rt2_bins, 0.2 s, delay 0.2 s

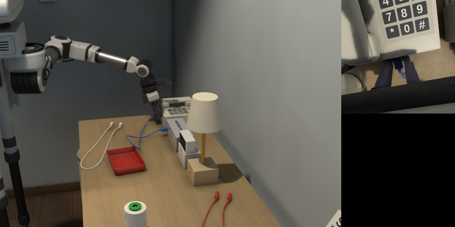R 728 245 791, 24 1 -97, 1 -100 0, 24. Base. Camera 418 -1404 1494, 20 90 -38, 98 -22 0

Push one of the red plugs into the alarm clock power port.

0 126 127 136 128 128 128 200 128 128 128
